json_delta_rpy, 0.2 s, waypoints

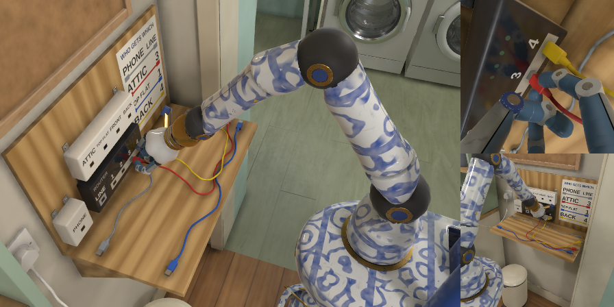R 668 -10 67, 72 2 -70, -70 2 -72, 20, tips 0 28 100, 13 3 144, -12 4 144. Base. Camera 223 568 827, 22 -65 -73, -95 -33 0

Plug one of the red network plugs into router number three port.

{"arm": {"position": {"x": 1.3, "y": -0.2, "z": -0.3}, "rotation": {"roll": 0.0, "pitch": -0.1, "yaw": 0.0}, "grip": 0.21, "thumb": {"thumb_x": 0.0, "thumb_y": -0.1, "thumb_z": 0.1}, "index": {"index_x": 8.0, "index_y": 4.0, "index_z": -1.0}, "middle": {"middle_x": -8.0, "middle_y": 4.0, "middle_z": -1.0}}, "base": {"forward": 0.1, "left": 0.0, "turn_left": 0.0}}
